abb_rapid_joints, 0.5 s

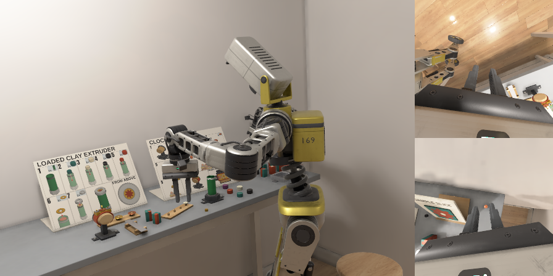R joints 135 107 -126 46 -87 66 140, 238 -796 106, 42 -16 -89, -36 -93 0, 23. L joints 74 80 -65 124 93 -99 -39, 340 331 192, 0 0 -100, 99 13 0, 25. Torso joints 464. Base. Camera -20 1566 645, 21 -96 -20, -98 -19 -8
T_ROB_R: MoveAbsJ [135.1,106.7,-126.0,46.0,-87.4,66.1,140.4], vmax, fine, tool0;
T_ROB_R: g_MoveTo 23.2;
T_ROB_L: MoveAbsJ [73.8,79.8,-65.4,123.6,92.5,-98.8,-39.3], vmax, fine, tool0;
T_ROB_L: g_MoveTo 25.2;
Set_torso [464.3];
Set_base [0.0,0.0,0.0];

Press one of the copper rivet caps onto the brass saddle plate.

T_ROB_R: MoveAbsJ [139.4,109.3,-136.8,47.5,-87.5,56.6,149.4], vmax, fine, tool0;
